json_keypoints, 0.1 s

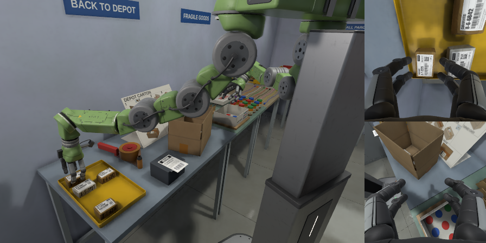R 580 -259 225, 6 71 -70, 100 -9 0, 80, tips 19 -48 147, 18 48 147, -18 48 147, -18 -48 146. L 454 656 50, 7 9 -99, -96 -28 -10, 56, tips 18 36 147, 18 -36 147, -18 -36 146, -18 36 147. Base. Camera -355 609 614, 79 -46 -41, -49 -87 3
{"right": {"points": [572.4, -343.6, 309.4, 529.8, -254.4, 224.9, 629.7, -263.1, 224.9], "thumb": [18.9, -48.0, 146.6], "index": [18.4, 48.3, 146.9], "middle": [-18.4, 48.3, 146.8], "ring": [-18.4, -48.3, 146.3]}, "left": {"points": [445.8, 644.5, 169.2, 418.1, 645.2, 46.5, 490.5, 666.5, 53.7], "thumb": [18.4, 36.2, 146.6], "index": [18.4, -35.6, 146.6], "middle": [-18.4, -35.9, 146.5], "ring": [-18.4, 35.9, 147.0]}, "base": [0.0, 0.0, 0.000]}

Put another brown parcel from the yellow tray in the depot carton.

{"right": {"points": [572.6, -343.3, 309.8, 530.2, -254.1, 225.4, 629.8, -262.7, 225.4], "thumb": [18.2, -47.8, 146.8], "index": [18.4, 48.2, 147.0], "middle": [-18.4, 48.0, 146.9], "ring": [-18.4, -48.1, 146.9]}, "left": {"points": [446.0, 644.9, 151.8, 419.5, 646.0, 29.2, 489.6, 666.9, 36.2], "thumb": [18.4, 34.7, 146.6], "index": [18.4, -33.8, 146.6], "middle": [-18.4, -34.0, 146.5], "ring": [-18.4, 34.0, 147.0]}}
